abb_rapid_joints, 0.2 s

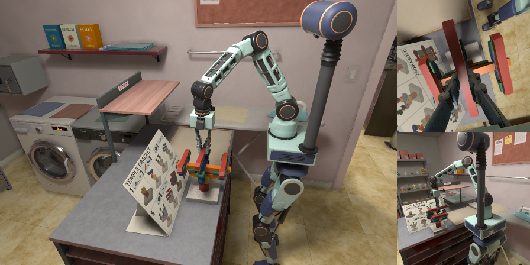R joints 0 27 51 101 -24 63 -30, 394 299 246, 0 -1 -100, -100 1 0, 19. Torso joints 431. Base. Camera 182 1160 844, 22 -84 -50, -97 -24 -3
MoveAbsJ [-0.4,27.2,50.9,101.1,-23.9,63.3,-29.9], vmax, fine, tool0;
g_MoveTo 18.8;
Set_torso [431.2];
Set_base [0.0,0.0,0.0];

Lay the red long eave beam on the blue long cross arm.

MoveAbsJ [-2.9,29.0,51.0,100.6,-25.3,62.5,-30.2], vmax, fine, tool0;
g_MoveTo 10.0;
Set_base [-0.2,0.0,0.0];
